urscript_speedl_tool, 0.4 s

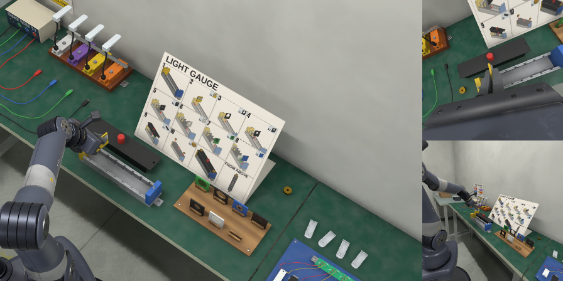R -189 1407 990, 43 77 48, 75 -1 -66, 5. Base. Camera 1536, 8 81 58, 100 -9 0

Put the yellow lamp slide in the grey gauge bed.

speedl(in_tool([-0.062, -0.048, 0.061, 0.16, 0.00, -0.19]), a=5)
rq_move(254)
set_base([0.000, 0.000, 0.000])
